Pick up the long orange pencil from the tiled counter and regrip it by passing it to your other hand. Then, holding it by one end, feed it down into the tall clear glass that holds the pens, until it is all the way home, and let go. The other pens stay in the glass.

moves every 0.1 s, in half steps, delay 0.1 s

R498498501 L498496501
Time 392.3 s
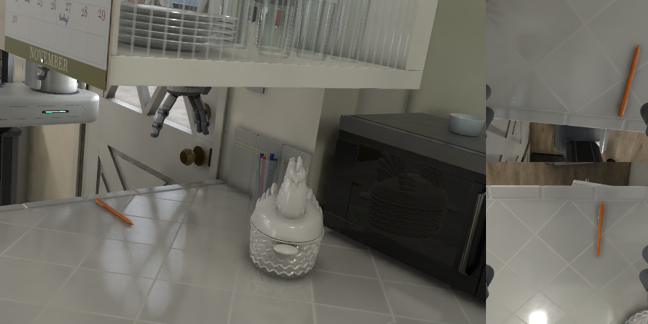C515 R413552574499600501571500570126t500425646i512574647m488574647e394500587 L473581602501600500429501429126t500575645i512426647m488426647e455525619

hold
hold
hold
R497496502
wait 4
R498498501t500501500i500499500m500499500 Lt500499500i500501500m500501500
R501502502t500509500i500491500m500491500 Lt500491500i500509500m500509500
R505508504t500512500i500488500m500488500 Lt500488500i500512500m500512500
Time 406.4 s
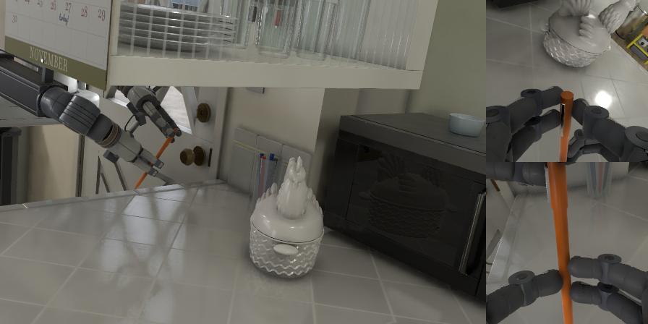C515 R460602587559554560565513425004t500488629i512509630m488509630e405566566 L468581593571553453474458413005t500511645i512489646m488489647e410550642

hold
R498496501t500503498i500497498m500497498
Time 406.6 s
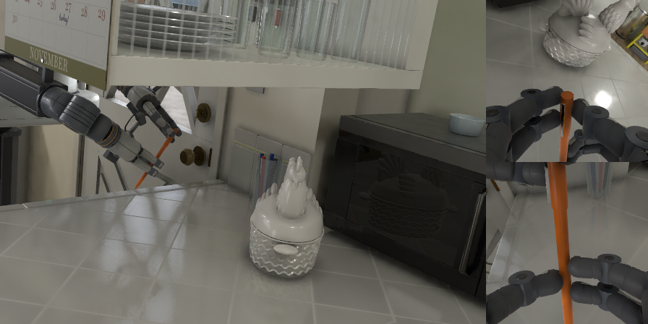C515 R460602587559554560565513425004t500488629i512509630m488509630e405566566 L468581593571553453474458413005t500511645i512490646m488489647e410550642

Rt500500499i500499500m500499500 L498494501
Rt500499500i500501500m500501500
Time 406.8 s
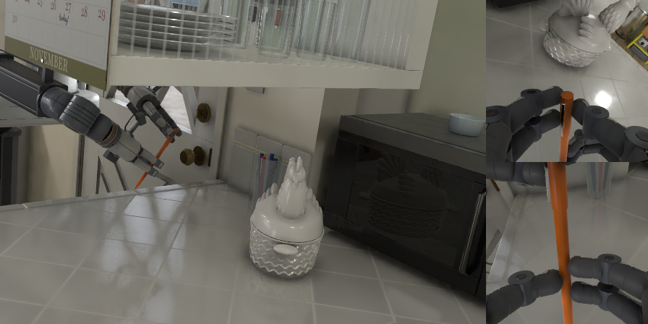C515 R460602587559554560565513425004t500488629i512509630m488509630e405566566 L468581593571553453474458413005t500511645i512489646m488489647e410550642

R497494500t500498500i500503500m500503500
R493492497t500497500i500504500m500504500
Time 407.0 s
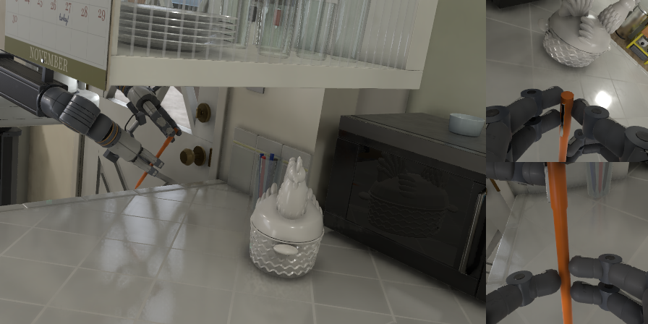C515 R460602587559554560565513425006t500486629i512510630m488510631e405566566 L468581593571553454474458413005t500511645i512490646m488488647e410550642

R487488489t500492500i500509500m500509500 L500496503
R475476479t500486501i500515500m500515500 L500494503
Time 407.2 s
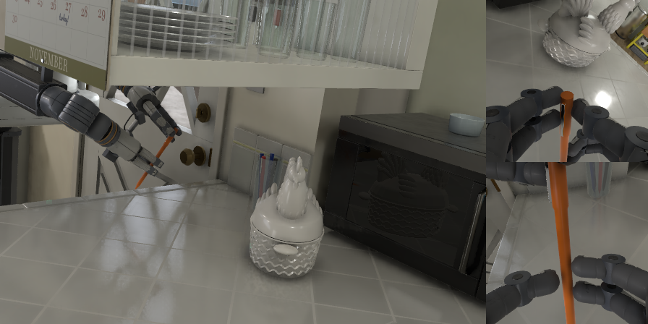C515 R459602586559554560565513425011t500485629i512512630m488513631e404565566 L468581593571553453474458413005t500511645i512490646m488489647e410550642

R465466468 L505490504502500499500
R460462462 L520476510505500497500
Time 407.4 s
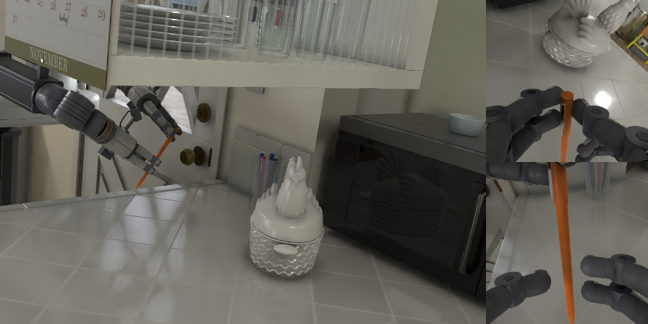C515 R456599583559554560565513425028t500476630i512521630m488521631e403564564 L469580593571553454474458413005t500511645i512490646m488489647e410549642

R463466465 L540460518509498491500
R471472474 L561446527512498486500
